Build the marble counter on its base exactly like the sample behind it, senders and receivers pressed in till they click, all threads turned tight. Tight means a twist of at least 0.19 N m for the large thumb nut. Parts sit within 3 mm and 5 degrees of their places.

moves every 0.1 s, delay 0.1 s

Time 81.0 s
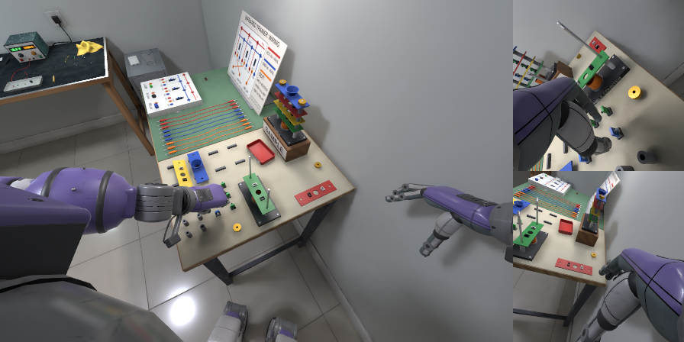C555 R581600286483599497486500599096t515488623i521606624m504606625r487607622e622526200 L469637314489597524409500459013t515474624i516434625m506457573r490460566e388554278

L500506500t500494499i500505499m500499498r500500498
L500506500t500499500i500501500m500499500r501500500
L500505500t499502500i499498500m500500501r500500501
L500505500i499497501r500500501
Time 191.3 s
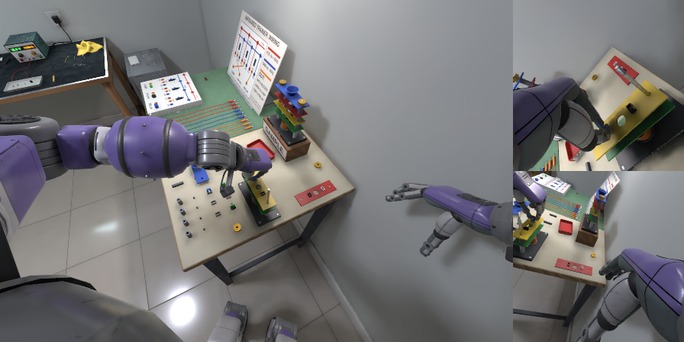C555 R581599286483599497486500599096t515488623i521606624m504606625r487607622e622526200 L500622332491597522406499465001t518465624i516443626m507455563r489457556e409555302

L498502501500515500500
L500502501500505500500t500470486i507534482
L500501500499495500500
L500500499499489500500
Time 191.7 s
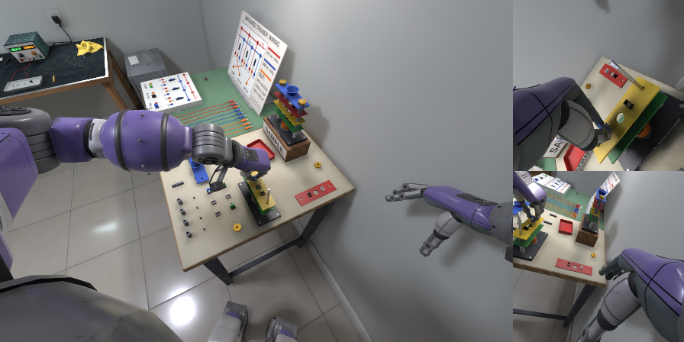C555 R581600286483599497486500599096t515488623i521606624m504606625r487607622e622526200 L500622332494597524402499480001t519465624i516443626m507455563r489457556e409553303

L500500499500491500500
hold
hold
hold
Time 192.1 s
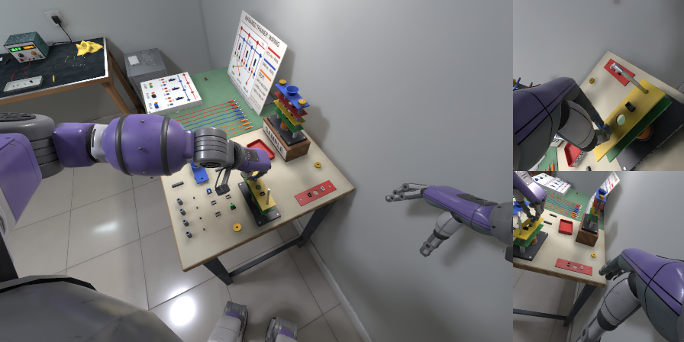C555 R581600286483598497486500599096t515488623i521606624m504606625r487607622e622526200 L500622332492597523404499471001t518465624i516443626m507455563r489457556e409555302

L500501500t500484495i504519493
Lt499500500i500501500
Lt500501500i499499500
L500501499t500501499i497499499
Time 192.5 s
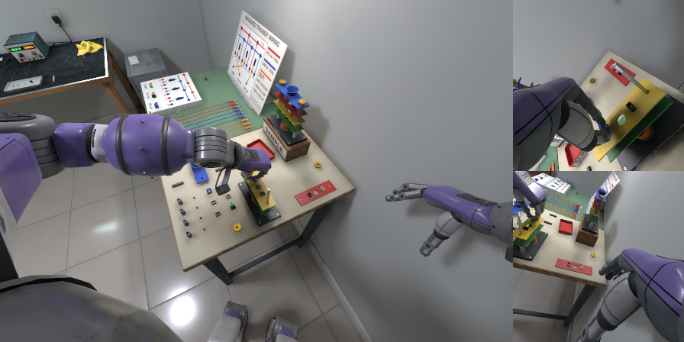C555 R581600286483599497486500599096t515488623i521606624m504606625r487607622e622526200 L500622332492597523404499471004t517467624i517441627m507455563r489457556e409555302

L500500500t500501499i499499499
L500498500t500502500i499498500
L501487499t500508500i499491499m500500502r500502504
L501476495499500500500t499507501m500501507r500501505
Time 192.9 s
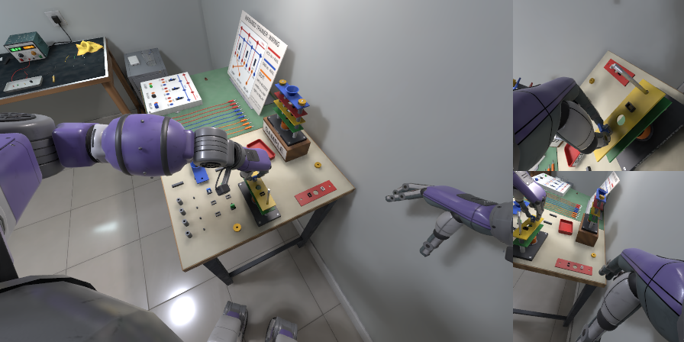C555 R581600286483599497486500599096t515488623i521606624m504606625r487607622e622526200 L500621332492597523404499471006t517469624i516439626m507455563r489457556e409555302

L504473479497498499500t498504501i499495500m500500505r501501505
L504478462494497498500i500499500m500500503r501501505
L490489459493496497500m500500502r500501504e484494488
L473501465492495497500r500501504
